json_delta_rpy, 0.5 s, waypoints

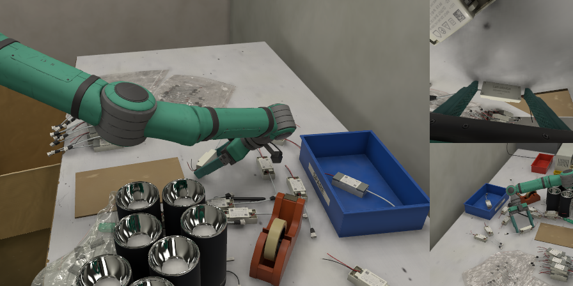R 434 -440 779, 5 71 -70, -100 7 0, 108. Camera -429 -851 1486, 76 35 -56, 42 -91 0

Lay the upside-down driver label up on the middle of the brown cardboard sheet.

{"arm": {"position": {"x": 0.2, "y": 12.3, "z": 37.2}, "rotation": {"roll": -33.4, "pitch": 2.1, "yaw": -0.6}}}
